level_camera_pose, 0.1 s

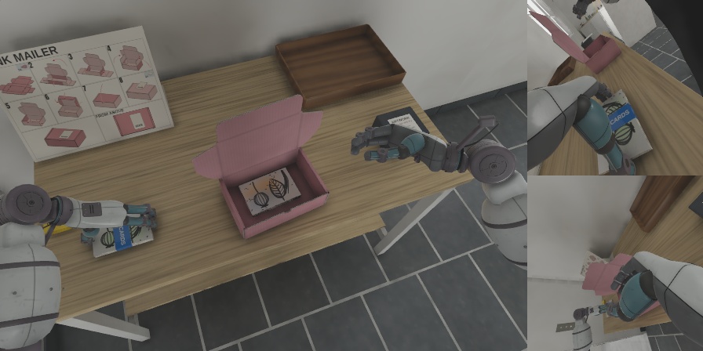R 229 604 413, -95 -8 -31, -31 45 84, 30, tips 21 33 153, 30 83 154, 6 84 154. L -362 837 311, 0 100 8, -94 2 -33, 119, tips 23 26 145, 30 -138 149, 6 -138 151. Base. Camera 1658, 1 87 50, 100 -1 0
R557651353405492469469545584030t500500500i500500500m500500500 L409709328500600508406502467119t500500500i500500500m500500500 B500500500

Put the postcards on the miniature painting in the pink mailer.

R558651353405492469469545584031i500501500 L409704328499600508406502467119t498497501i500510503m500505501
